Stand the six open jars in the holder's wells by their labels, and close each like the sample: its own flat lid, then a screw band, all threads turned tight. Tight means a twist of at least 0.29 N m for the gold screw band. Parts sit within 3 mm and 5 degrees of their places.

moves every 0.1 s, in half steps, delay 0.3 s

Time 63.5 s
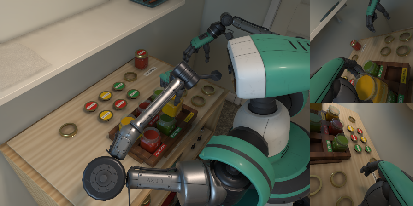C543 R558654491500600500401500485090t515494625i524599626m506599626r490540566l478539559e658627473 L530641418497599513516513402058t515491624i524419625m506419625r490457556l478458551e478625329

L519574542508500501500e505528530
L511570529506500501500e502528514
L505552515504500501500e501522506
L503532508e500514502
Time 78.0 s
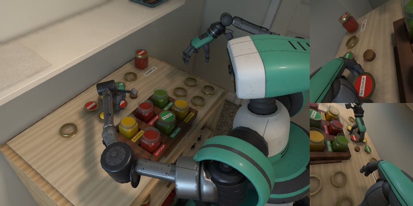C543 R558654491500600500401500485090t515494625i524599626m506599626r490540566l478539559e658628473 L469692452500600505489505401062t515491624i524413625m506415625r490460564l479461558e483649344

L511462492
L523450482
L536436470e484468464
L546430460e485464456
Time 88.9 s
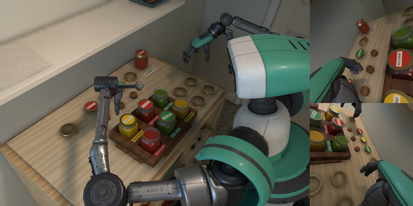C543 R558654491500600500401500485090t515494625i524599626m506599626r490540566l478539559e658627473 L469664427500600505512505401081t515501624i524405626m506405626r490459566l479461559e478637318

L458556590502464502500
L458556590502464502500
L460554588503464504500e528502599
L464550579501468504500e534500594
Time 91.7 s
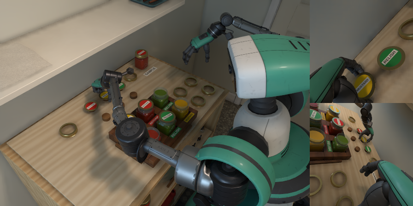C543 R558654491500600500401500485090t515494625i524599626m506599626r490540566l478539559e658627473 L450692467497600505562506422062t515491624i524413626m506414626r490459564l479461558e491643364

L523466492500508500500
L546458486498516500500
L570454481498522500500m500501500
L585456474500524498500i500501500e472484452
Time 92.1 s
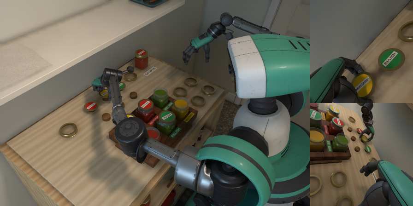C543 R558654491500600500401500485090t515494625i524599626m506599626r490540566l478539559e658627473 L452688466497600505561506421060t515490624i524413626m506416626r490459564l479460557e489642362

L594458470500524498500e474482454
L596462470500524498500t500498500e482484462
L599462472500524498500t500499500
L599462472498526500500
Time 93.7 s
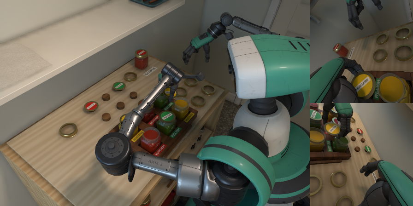C543 R558654491500600500401500485090t515494625i524599626m506599626r490540566l478539559e658627473 L532664438500600506494506400059t515489624i524414626m506417626r490459565l479461558e481636343

L515504495
hold
L500502500500500498500
hold
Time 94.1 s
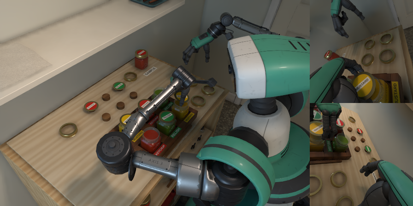C543 R558654491500600500401500485090t515494625i524599626m506599626r490540566l478539559e658627473 L538664436500600505489505401059t515489624i524414626m506417626r490459565l479461558e481636344

L500504498
L500520498
L499536496e498506490
L499534496e499506492
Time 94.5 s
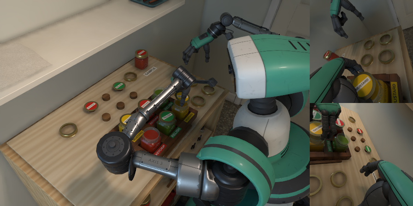C543 R558654491500600500401500485090t515494625i524599626m506599626r490540566l478539559e658627473 L538665435501600505489505401059t515489624i524414626m506417626r490459565l479461558e481637344

L500522498
L500518498
L500516500500500500500
Li500501500
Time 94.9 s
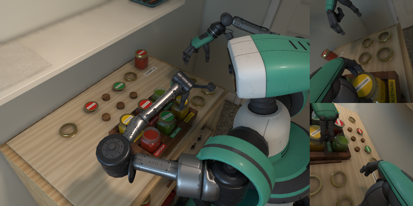C543 R558654491500600500401500485090t515494625i524599626m506599626r490540566l478539559e658627473 L538670435501600505489505401061t515490624i524414626m506414626r490459565l479461558e481639343

Li500502500m500503499r500500499
L500502498l500499499
hold
Li500501500m500502500
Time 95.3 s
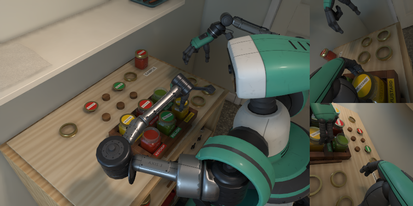C543 R558654491500600500401500485090t515494625i524599626m506599626r490540566l478539559e658627473 L537672435501600505489505401061t515490624i524414626m506414625r490459564l479461558e481639343

Lt500499500m500501500l500501500
L500500498t500501500i500499500m500499500l500501501
Lt500502500i500498500m500499500
L500496500t500503500i500498500m500498500
L500488500t500503500i500497500m500498500
L498478500t500507500i500494500m500495500r500500501
L480472501t500510500i500492500m500493500l501500501
L456470503i500495500r500500502
L428476506500496500500
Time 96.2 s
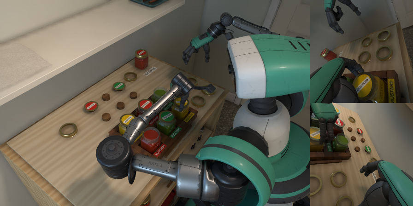C543 R558654491500600500401500485090t515494625i524599626m506599626r490540566l478539559e658627473 L537669435501600505489506401068t515494624i524410626m506411625r490459564l478461558e481638343

L406486509500490500500
L396494511500486500500
L392498509500484500500e493492469
L392500509500484500500
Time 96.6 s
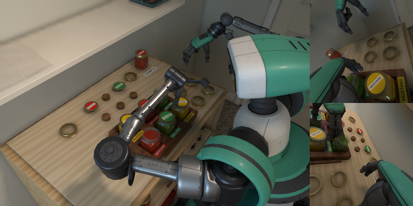C543 R558654491500600500401500485090t515494625i524599626m506599626r490540566l478539559e658627473 L526664436500600505491506401082t515502624i524405626m506405625r491459565l479461559e479637337

L394502509500484500500
L396508511500484500500
L394514511500484502500
L396526511500484502500
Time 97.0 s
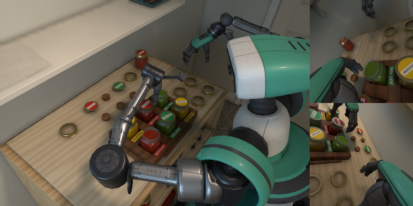C543 R558654491500600500401500485090t515494625i524599626m506599626r490540566l478539559e658628473 L501663439500600505504505400082t514502624i524405626m506405625r491459566l479461559e478636332

L400536510500484502500e502504500
L403544512500482502500e501504508
L403544514502482502500e502508512
L405550513500484500500
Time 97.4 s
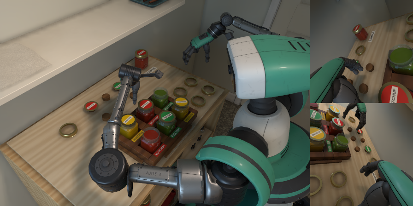C543 R558654491500600500401500485090t515494625i524599626m506599626r490540566l478539559e658627473 L479668441499600505515505401082t515502624i524405626m506405625r491459566l479461559e478638332

L405546513500484500500
L405546513500482502500
L407544513502484502500
L417542512502486502500
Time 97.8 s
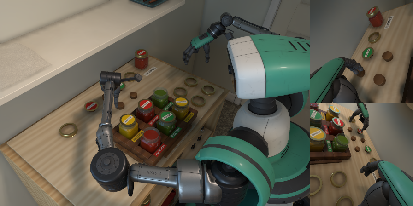C543 R558654491500600500401500485090t515494625i524599626m506599626r490540566l478539559e658628473 L460676444499600505526505404082t515502624i524405626m506405625r491459566l479461559e479641336

L429536512500486502500
L451524510500490502500
L471514507500494500500
L488508502
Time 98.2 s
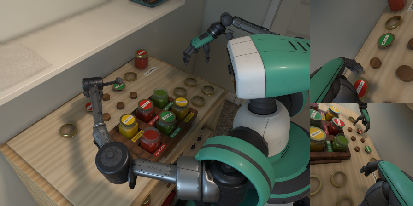C543 R558654491500600500401500485090t515494625i524599626m506599626r490540566l478539559e658628473 L441685446498600505537505407082t515502624i524405626m506405625r490459566l479461559e482643344

hold
L500502500
hold
hold
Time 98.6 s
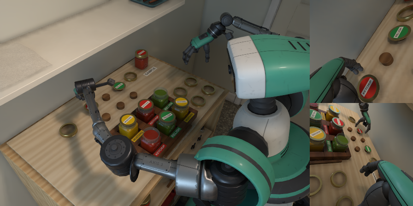C543 R558654491500600500401500485090t515494625i524599626m506599626r490540566l478539559e658627473 L436687447498600505540505409082t515502624i524405626m506405625r491459566l479461559e483644347

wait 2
L500516502t500494500i500504500m500505500
L500528502t500488500i500510500m500511500
L502530502t500495500i500502500m500502500
L502518500t500498500i500500499m500501500r500500499
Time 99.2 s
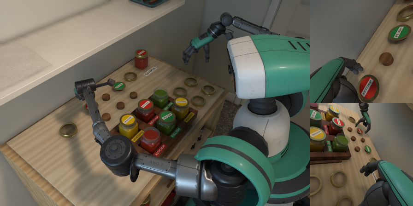C543 R558654491500600500401500485090t515494625i524599626m506599626r490540566l478539559e658627473 L436687447498600505540505409082t515502624i524405626m506405625r491459566l479461559e483644347

L500508500t500499500i500501500m500502500r500500501
L500504500t500496500i500504500m500505500
Li500505500
Lt500498500i500501500m500501500r499500500
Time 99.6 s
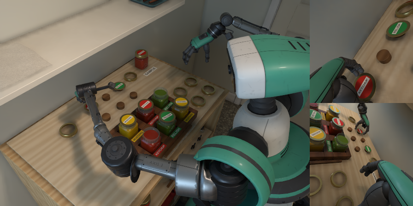C543 R558654491500600500401500485090t515494625i524599626m506599626r490540566l478539559e658628473 L436692447498600505540505409069t515495624i524410625m506411625r491459565l479461559e483646347

Lt500498500i500501500m500501500r499500498l500500499
hold
Lr500500498l500499499
Lm500502500l500499499
Li500501500r500500499
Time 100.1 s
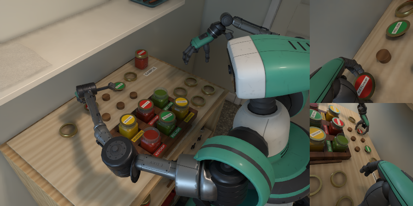C543 R558654491500600500401500485090t515494625i524599626m506599626r490540566l478539559e658628473 L436692448498600505540505409063t515492624i524414626m506414626r490460565l479461559e483646347

Lt500498500
L500500500
L500492498e495486497
L504480497500502502500i500501500
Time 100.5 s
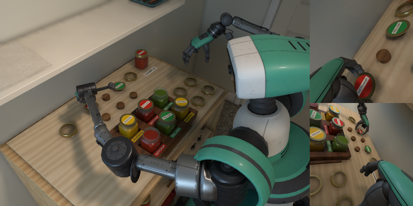C543 R558654491500600500401500485090t515494625i524599626m506599626r490540566l478539559e658628473 L436692448498600505540505409062t515491624i524414626m506415626r490460564l479460558e483646347

L516464485500508502500t500498500
L534456470500516500500m500501500
L551450453500522500500
L564452443500524500500
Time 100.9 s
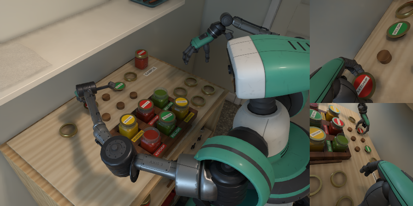C543 R558654491500600500401500485090t515494625i524599626m506599626r490540566l478539559e658628473 L437688447497600505538505408060t515490624i524414626m506416626r490460564l479460557e482644345

L571454438498524500500
L573456437498526500500e494484424
L573458436498526498500t501499500e496482428
L573458436500526498500e501484431
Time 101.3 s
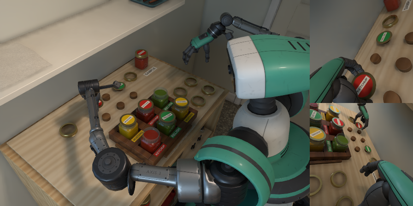C543 R558654491500600500401500485090t515494625i524599626m506599626r490540566l478539559e658628473 L447679437497600505525506403060t515490624i524414626m506417626r490460564l479460557e479642329

L572460434500524498500r500500501l500501501
L573458436500526498500
L577470435497526496500
L581478436497526496500
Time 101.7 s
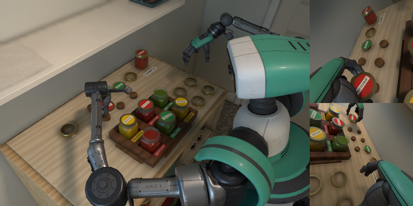C543 R558654491500600500401500485090t515494625i524599626m506599626r490540566l478539559e658627473 L463670424497600506507506400060t515490624i524414626m506417626r490460564l478460557e479639314

L583490436498526498500t499500500
L585496438500526498500e519490440
L587502437499524496500e521488442
L585504440499524496500t500499500
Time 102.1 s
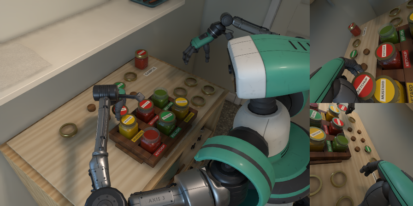C543 R558654491500600500401500485090t515494625i524599626m506599626r490540566l478539559e658627473 L481663408499600505486505401060t515490624i524414626m506417626r490460565l478461558e482638301

L576508447500522498500
L564508455500518498500
L545508468500514498500
L527506481500508498500
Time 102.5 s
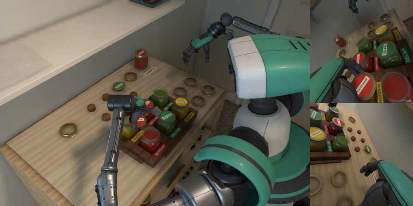C543 R558654491500600500401500485090t515494625i524599626m506599626r490540566l478539559e658627473 L498663396500600506470506405060t515491624i524414626m506417626r490460565l478461558e486637289

L513504492498504498500
hold
hold
hold
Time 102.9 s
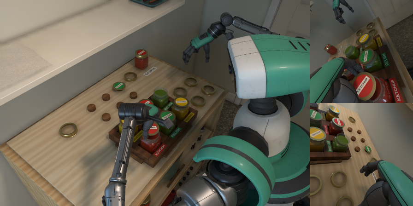C543 R558654491500600500401500485090t515494625i524599626m506599626r490540566l478539559e658627473 L505664391502600505464505407060t515491624i524414626m506417626r490460565l478461558e489636285

L500520500
L500538498
L500536498
L498524500
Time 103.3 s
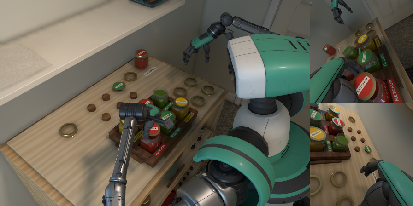C543 R558654491500600500401500485090t515494625i524599626m506599626r490540566l478539559e658627473 L505664391502600505464505407060t515491624i524414626m506417626r490460565l478461558e488637286

L500516500
L500512500t501498500
Li500501500
Lr500500499
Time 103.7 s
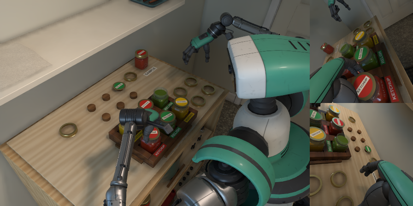C543 R558654491500600500401500485090t515494625i524599626m506599626r490540566l478539559e658627473 L505671391502600505464505407061t515491624i524415626m506416626r490460565l478461558e489638285

Ll501499499
hold
Rt500502500i499498500m500498500
R492506499t500504501 Lt500499500m500501500l500501501
R477510498500502500500t500515502i499493501m500493500r500500498l500501499 L500502500t500501500i500499500m500499500
R457516497500504502500t500502500i500499500m500500499r500500501l501500500 L500500500t500502500i500498500m500498500
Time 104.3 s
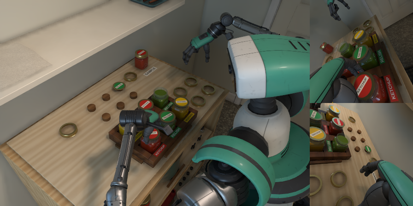C543 R558654491500600500401500485089t515495625i524598626m506599626r490540566l478539559e658627473 L505671391502600505464505407060t515491624i524415626m506416626r490460564l479460557e489638285

R437522496500506502500t500510501i500495501m500495500r500500499l501500499 L500498500t500502500i500497500m500497500
R418528495500506502500t500493498i501501499m500501500r500500501l500500501 L500490500t500503500i500497500m500497500
R406534495500508502500t500501500i500499500m500497500 L498480498t500507500i500493500m500493500r500500501
R402538494500508502500t500509500i500495500m500494500r500500498l500501498 L484468488t500512500i500489500m500488500r500500502l500500501
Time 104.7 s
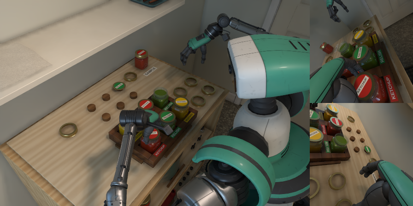C543 R551656491499600500401499486077t515503626i523594626m506595625r490540566l479539559e652630477 L505671391502600505464505407063t515492624i524414626m506415626r490460564l478461558e489638285

R399538492500508502500t500497499i500502500m500502500r500500501l501500500 L470462475500496500500t500511500m500489500
R399536492501508504500m500503500r500500501 L449466458500486500500
R400536494501508504500l500500501 L431474446498476500500
R402536494500508502500l500500501e412518506 L421480438498472498500
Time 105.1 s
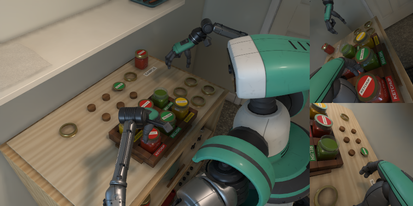C543 R532663490499600500400499492069t515507626i523591626m506591625r490540565l478540558e634638484 L503666390502600505464505407082t515501624i524404626m506405626r490460565l478461559e490636283

R400536494502508502500 L419484436496472499500
R400536494503510504500 L417486437496472501500
R400538494501510504500 L419486438496472501500
R400536496501508504500 L419486436496472501500
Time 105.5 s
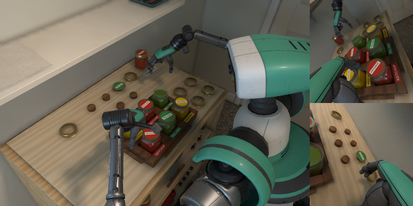C543 R510670489498600499400498497082t515499624i524595626m506595625r490540566l479539559e614643485 L488660378502600504480504402090t515506624i524401626m506401626r490460566l478461559e498631272

R400536496500508502500 L421486438496472501500
R400536494503508504500 L428486445498476502500
R402536494503508504500 L440488453498480502500
R412534496501508504500 L458494466498486500500
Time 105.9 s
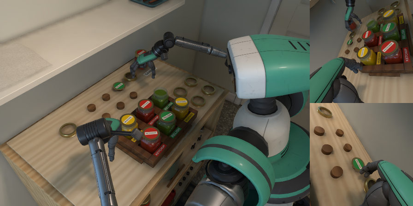C543 R489678488497600500400497503082t515498624i524595626m506595625r490540566l479539560e595647481 L471657365501600502501502400090t515506624i524401626m506401626r490460566l478461559e505628267

R427528498500508502500 L476498480498492500500
R447520500 L490500491498496500500
R468512501502504502500 L498500498
hold
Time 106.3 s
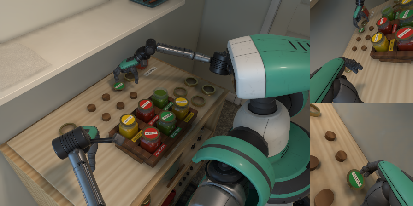C543 R470685486496600499401496509082t515498624i524595626m506595625r490540566l479539560e577648472 L459654356501600501514501401090t515506624i524401626m506401626r490460566l478461559e507627265

hold
R500502502500500502500
R500502500
R500504500t500504500i500499500m500497500
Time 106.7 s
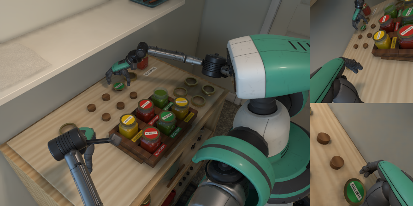C543 R464687486495600500401495511082t515498624i524595626m506595625r490540566l479539560e573647469 L458654356500600500515500401090t515506624i524401626m506401626r490460566l478461559e506627265

R500516500t500506500i500493500m500492500
R500530500t500506500i500489500m500490500
R500530500t500506500m500495500e500502500
R500520502t500506500i500497500m500496500
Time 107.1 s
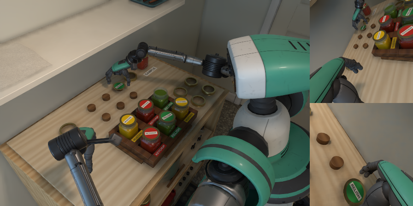C543 R464688486495600500401495511077t515501624i524594626m506592625r490540566l479539560e573648469 L459654356500600500515500401090t515506624i524401626m506401626r490460566l478461559e506627265

R500508502t500503500i500501500m500499500r500500499
Rt500502500i500501500m500498500r500500498l500500499
Rt500502500r500500499
Ri500499500r500500499
